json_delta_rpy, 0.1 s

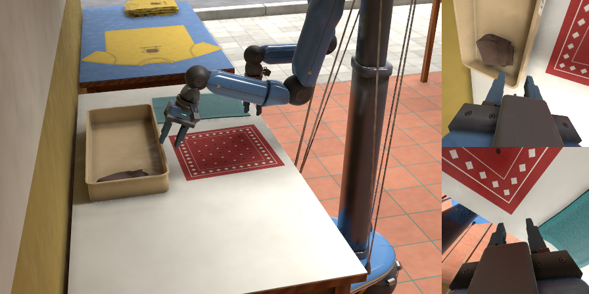R 288 -112 55, 1 -1 -100, 88 -47 1, 42. L 570 307 143, 43 9 -90, -88 -19 -44, 40. Base. Camera 390 1801 909, 1 -88 -47, -100 0 -2

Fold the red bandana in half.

{"right": {"position": {"x": -0.2, "y": 0.9, "z": -0.7}}, "left": {"position": {"x": -24.0, "y": -5.0, "z": -4.6}, "rotation": {"roll": -1.0, "pitch": 1.1, "yaw": 2.5}}}
